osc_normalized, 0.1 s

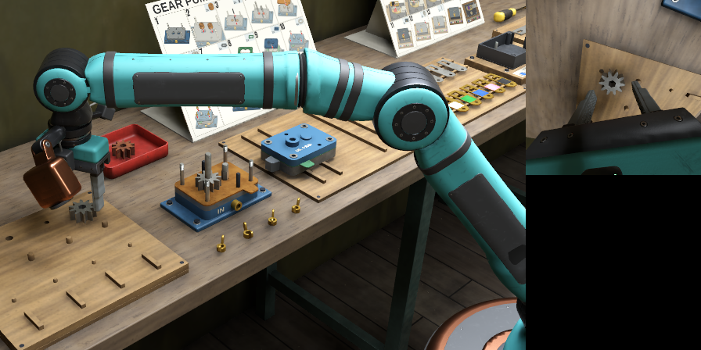R 964 -179 62, 0 0 -100, -85 53 0, 64. Camera 938 950 795, -22 -82 -53, -97 24 3

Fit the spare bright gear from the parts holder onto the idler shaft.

[0.000, -0.001, -0.026, 0.000, 0.000, 0.000, -0.16]
